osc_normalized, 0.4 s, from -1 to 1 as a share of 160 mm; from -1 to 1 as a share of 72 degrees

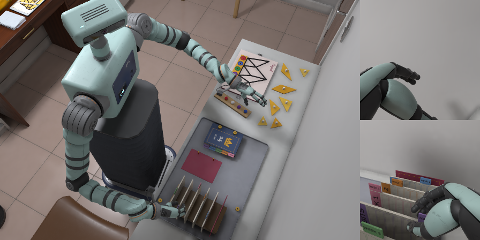R 410 -325 134, 18 62 -76, 98 -20 7, 15, tips 12 26 104, 20 53 105, 5 53 105. L 593 199 227, 63 -20 -75, -72 22 -66, 81, tips 13 10 103, 18 -89 104, 3 -90 105. Base. Camera 547 -639 1438, -18 46 -87, 94 33 -2

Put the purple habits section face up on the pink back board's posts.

[0.008, 0.069, -0.079, 0.000, 0.000, 0.000, 0.64, 0.000, 0.000, 0.000, 0.000, 0.000, 0.000, 0.000, 0.000, 0.000, 0.000, 0.000, 0.000, 0.000, 0.000, 0.000, -1.00, 0.000, 0.000, 0.000, 0.000, 0.000, 0.000, 0.000, 0.000, 0.000, 0.000, 0.000, 0.000]
